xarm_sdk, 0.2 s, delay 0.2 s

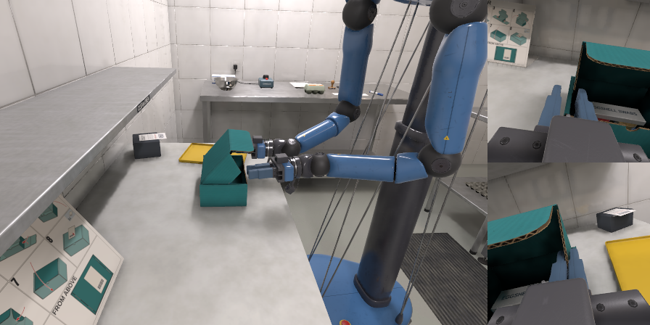R 537 -139 969, 99 -14 -1, -14 -99 -5, 6. L 502 75 976, 100 0 -7, 0 -100 -7, 24. Base. Camera 666 855 1387, -16 -89 -43, -99 16 3
right.set_servo_cartesian([536.6, -139.2, 968.7, -104.5, -87.2, -83.4])
right.set_gripper_position(55)
left.set_servo_cartesian([501.8, 74.7, 975.9, -136.1, -84.6, -43.8])
left.set_gripper_position(218)
base.move(0.0, 0.0, 0.0)

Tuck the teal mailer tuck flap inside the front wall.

right.set_servo_cartesian([537.3, -139.1, 968.1, -104.7, -87.2, -83.2])
right.set_gripper_position(0)
left.set_servo_cartesian([495.6, 95.9, 1004.1, -116.4, -59.8, -60.2])
left.set_gripper_position(471)
base.move(0.1, 0.0, 0.0)
